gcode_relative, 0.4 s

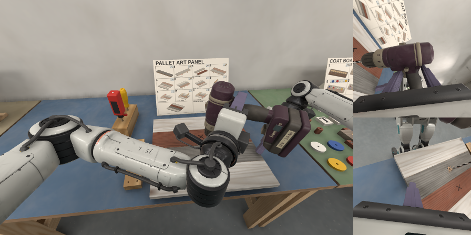R 503 -333 52, -29 41 -87, 48 85 24, 0. L 485 -176 280, 86 -50 -7, 5 -6 100, 59. Base. Head 0 40. Camera 155 0 516, 77 0 -64, 0 -100 0

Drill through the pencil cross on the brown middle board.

T2 G91 G1 X63.4 Y5.6 Z9.3 A0.0 B0.0 C0.0 S49.5
